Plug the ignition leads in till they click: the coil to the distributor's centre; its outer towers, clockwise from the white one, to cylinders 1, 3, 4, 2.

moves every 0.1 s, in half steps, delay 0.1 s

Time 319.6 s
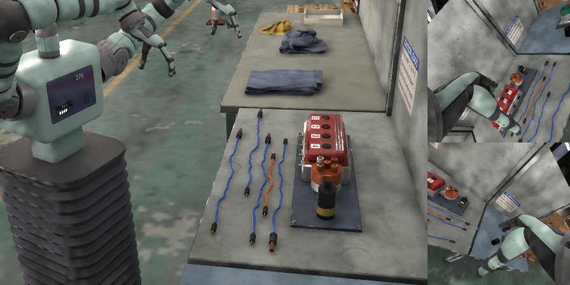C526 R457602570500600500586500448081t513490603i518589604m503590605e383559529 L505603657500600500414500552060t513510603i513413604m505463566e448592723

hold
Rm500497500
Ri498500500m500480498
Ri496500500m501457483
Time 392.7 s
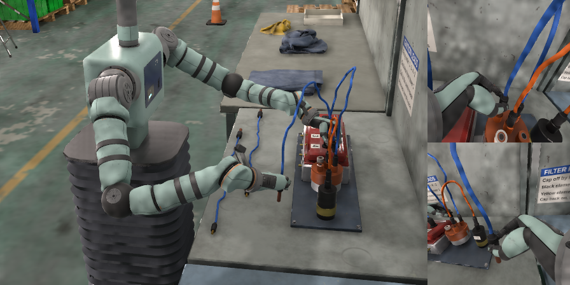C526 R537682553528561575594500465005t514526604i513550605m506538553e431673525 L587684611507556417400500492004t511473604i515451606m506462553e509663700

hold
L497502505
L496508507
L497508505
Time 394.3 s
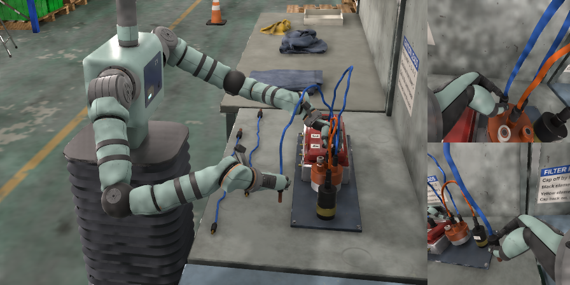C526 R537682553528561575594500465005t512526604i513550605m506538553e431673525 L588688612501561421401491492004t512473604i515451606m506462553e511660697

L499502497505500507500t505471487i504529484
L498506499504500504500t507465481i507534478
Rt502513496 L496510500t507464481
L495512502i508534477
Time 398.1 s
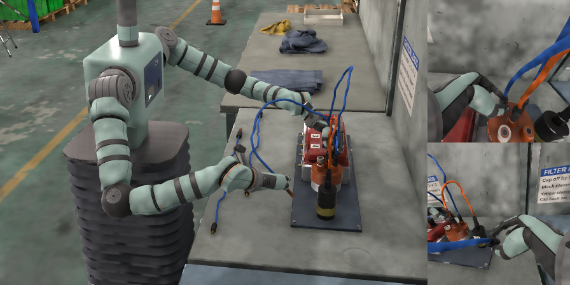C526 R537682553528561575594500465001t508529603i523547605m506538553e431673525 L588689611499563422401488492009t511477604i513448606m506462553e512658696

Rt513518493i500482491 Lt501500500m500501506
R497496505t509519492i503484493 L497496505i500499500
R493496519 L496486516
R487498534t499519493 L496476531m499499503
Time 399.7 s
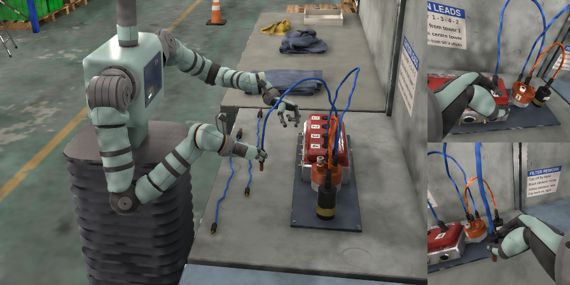C526 R528681595554560559573500432004t517527604i516550605m506538553e427696564 L555680648500558419400496497014t512479604i513442605m505464562e489665743

R529474546500522500500e562496538 L442494545496504496500
R528476534500518500500e556492530 L453496537496504498500
R523480525500512500500e546492521 L462496526498504499500
R516484517498508499500e532492512 L474496516
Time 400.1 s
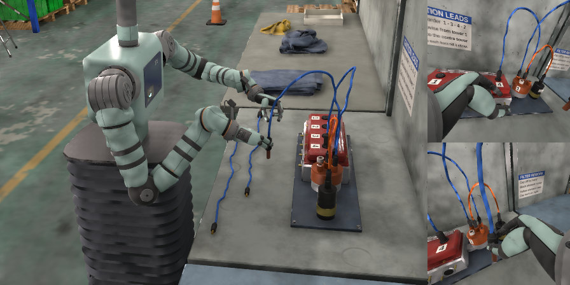C526 R534677605564560548560500420004t517527604i516550605m506538553e440696574 L542680658500556417400500500014t512479604i513442605m505464562e476662755

R507492508 L486498506
R500496500 L493496501
hold
hold
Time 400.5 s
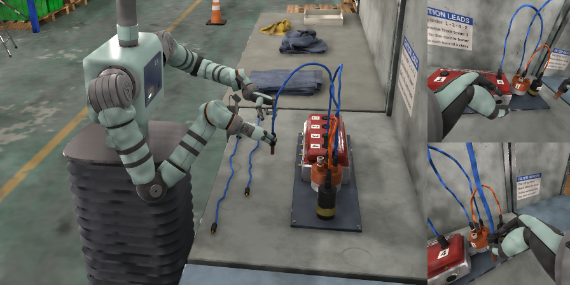C526 R537675607566560545557500418004t517527604i516550605m506538553e444695575 L539680661499556417400500501014t512479604i513442605m505464562e473660757

hold
L498498499
R497498496 L499498497
R496498494 L498498495
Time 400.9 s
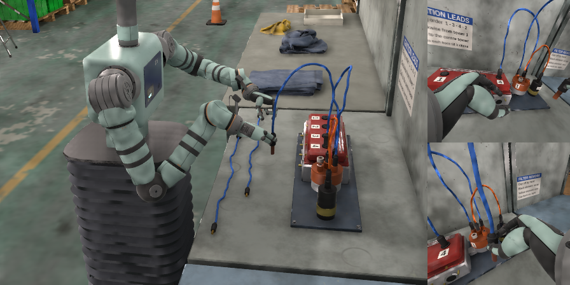C526 R537675607566560545557500418004t517527604i516550605m506538553e444695575 L539680661499556417400500501014t512479604i513442605m505464562e473660757

hold
hold
hold
hold
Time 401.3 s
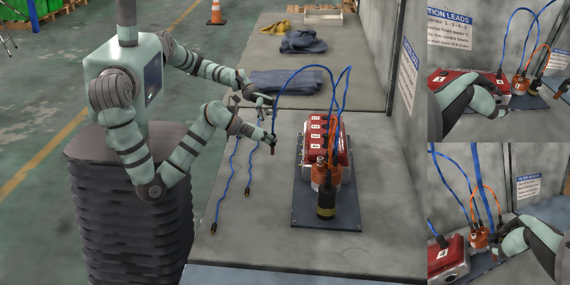C526 R536675607566560545557500418004t517527604i516550605m506538553e444695575 L539680660499556417400500501014t512479604i513442605m505464562e473661757

hold
B500501500
B500507500
B500519500
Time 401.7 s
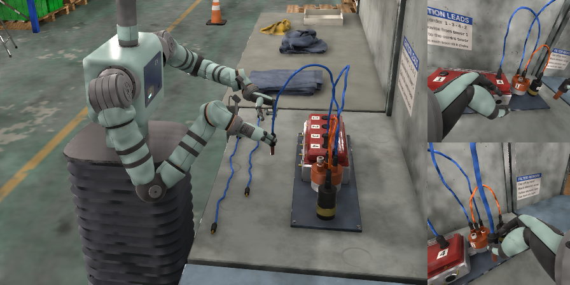C526 R536675607566560545557500418004t517527604i516550605m506538553e444695575 L539680660499556417400500501014t512479604i513442605m505464562e473661757

Rt499518493 L499498506498500499500 B501532500
L500500513 B501544500
B501553500
B500558500
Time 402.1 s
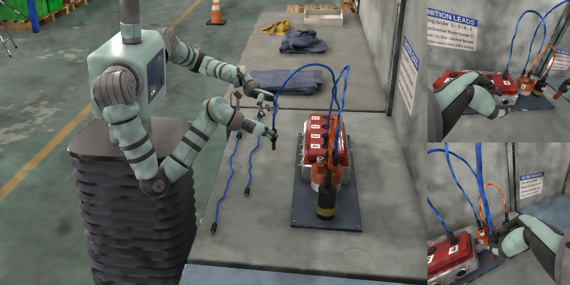C526 R539675618566560546557500418004t516527604i516550605m506538553e447695588 L541680671499556417400500501014t512479604i513442605m505464562e476660770

B500560500
B501560500
B501555500
B501547500
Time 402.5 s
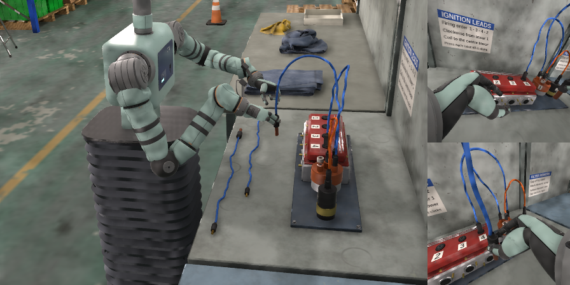C526 R544675645566560545557499418004t515527604i516550605m506538553e451695613 L546680699499555417400500501014t512479604i513442605m505464562e481661795

B501537500
B500525500
B500511500
hold
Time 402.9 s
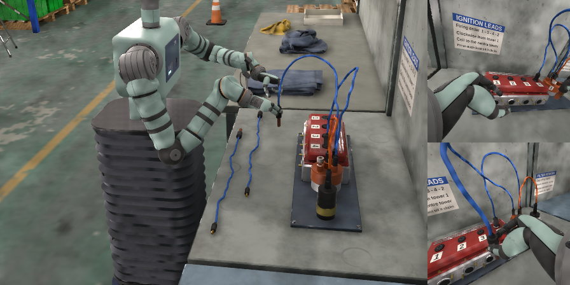C526 R548675662566561545557499418004t514527604i516550605m506538553e455695630 L550680716499555416400500501014t512479604i513442605m505464562e484661811

Rt503518493
hold
R499496506500500500500
hold
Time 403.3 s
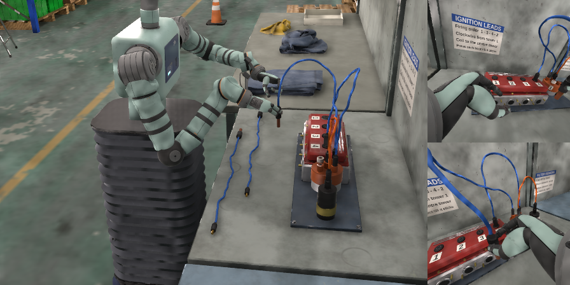C526 R547675661566560545557500418004t515527604i516550605m506538553e455695630 L550680714499556417400500501014t512479604i513442605m505464562e485661812

hold
hold
hold
hold
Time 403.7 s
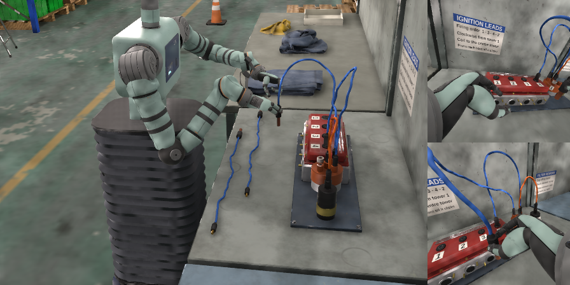C526 R548675662566560545557500418004t515527604i516550605m506538553e455695631 L550680716499555417400500501014t512479604i513442605m505464562e484661812

Rt504518493i500481492
hold
hold
Ri498480491
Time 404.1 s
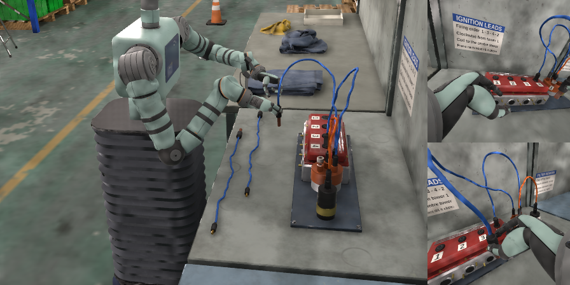C526 R548675662566560545557500418004t516527604i519550606m506538553e455695631 L550680715499555417400500501014t512479604i513442605m505464562e484661812

hold
hold
Rt504518493i501482492
hold
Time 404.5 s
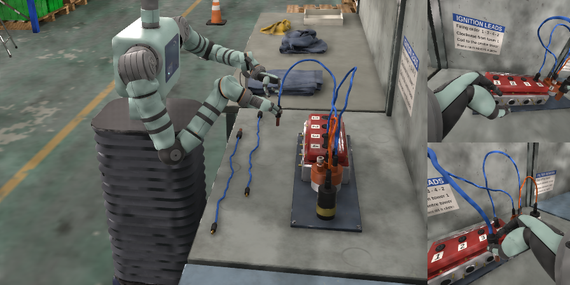C526 R548675662566560545557500418004t517526604i515549605m506538553e455695631 L550680715499555417400500501014t512479604i513442605m505464562e484661812

hold
hold
Rt498518493i503483493
hold
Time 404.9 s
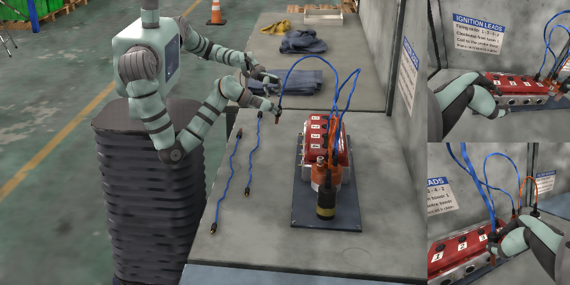C526 R548675662566560545557500418004t520527604i513549605m506537553e455695631 L550680715499555417400500501014t512479604i513442605m505464562e484661812

hold
hold
hold
Rt497518494
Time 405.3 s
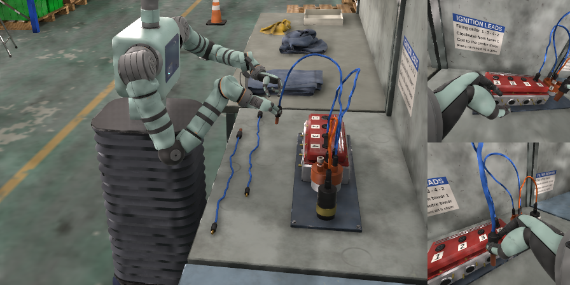C526 R548675662566560545557500418004t519527604i513549605m506537553e455695631 L550680715499555417400500501014t512479604i513442605m505464562e484661812

hold
hold
Rt496518493i503482492
hold
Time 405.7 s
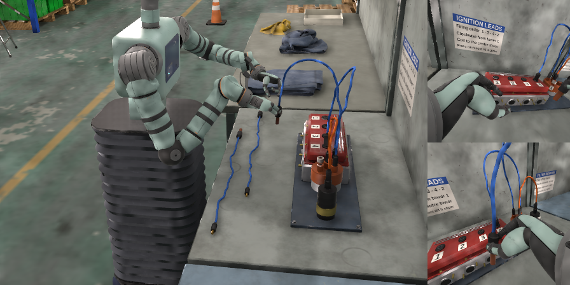C526 R548675662566560545557500418004t518527604i513549605m506537553e455695631 L550680715499555417400500501014t512479604i513442605m505464562e484661812

hold
hold
R515496496e521492484
R538496492t504518493e542482465
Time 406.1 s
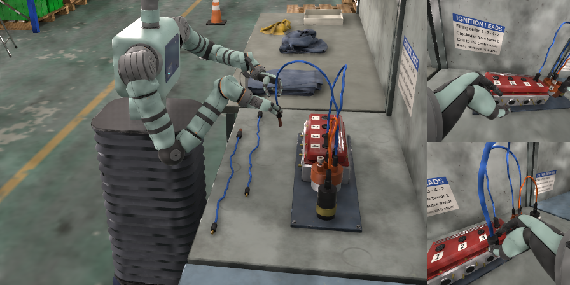C526 R548675662566560545557500418004t512527604i518549605m506537553e455695631 L550680715499555417400500501014t512479604i513442605m505464562e484661812

R555498487e557470453
R568498485t507518493i499481491e566462448
R581500485e568458462 L498496499
R588502486e563460482 L497496501
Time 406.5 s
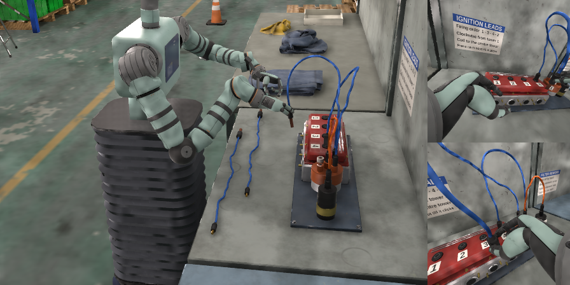C526 R559675660566560545557500418004t511527604i517549605m506538553e467689621 L550680715499555417400500501014t512479604i513442605m505464562e484661812

R586504489t505519493i503483493e557460493
R581510494e552462499
R569512496e544468502
R555512498
